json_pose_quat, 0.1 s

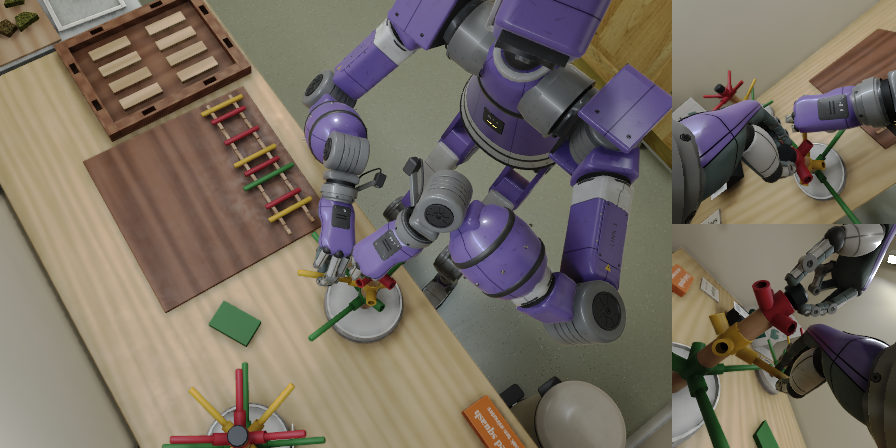R 521 3 174, 56 15 -81, 51 72 48, 9, tips 12 34 124, 23 58 126, 5 58 125, -10 42 56. L 465 62 261, -16 1 -99, -95 26 16, 23, tips 14 -23 124, 23 -60 125, 6 -63 125, -10 -43 55. Base. Camera 817 237 1266, -32 -25 -92, -72 69 6
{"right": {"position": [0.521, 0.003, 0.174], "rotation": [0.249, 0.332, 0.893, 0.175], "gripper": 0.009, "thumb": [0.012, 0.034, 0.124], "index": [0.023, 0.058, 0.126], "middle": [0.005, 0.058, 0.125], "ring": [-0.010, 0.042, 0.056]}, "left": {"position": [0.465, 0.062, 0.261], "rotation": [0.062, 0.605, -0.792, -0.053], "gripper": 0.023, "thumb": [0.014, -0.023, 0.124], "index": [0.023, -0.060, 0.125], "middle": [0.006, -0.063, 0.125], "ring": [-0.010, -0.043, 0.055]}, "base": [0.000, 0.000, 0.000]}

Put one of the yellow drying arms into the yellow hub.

{"right": {"position": [0.520, 0.004, 0.173], "rotation": [0.248, 0.331, 0.894, 0.175], "gripper": 0.012, "thumb": [0.013, 0.032, 0.124], "index": [0.023, 0.060, 0.126], "middle": [0.005, 0.061, 0.125]}, "left": {"position": [0.467, 0.062, 0.256], "rotation": [0.065, 0.604, -0.792, -0.058], "gripper": 0.008, "thumb": [0.016, -0.054, 0.113], "index": [0.022, -0.053, 0.122], "middle": [0.006, -0.052, 0.121]}}
